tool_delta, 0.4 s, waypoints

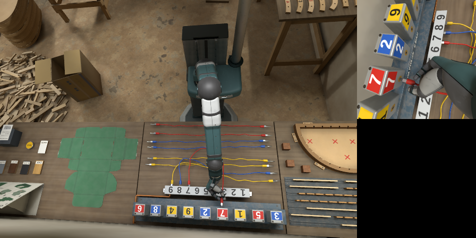R 50 1236 54, 53 51 -68, -67 74 4, 10, tips 15 29 124, 15 65 125, 7 43 70. Base. Camera 1388, -13 92 37, 99 14 0

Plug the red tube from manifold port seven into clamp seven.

R489500494505510503500t500499500i500499500m499501503 B500500500
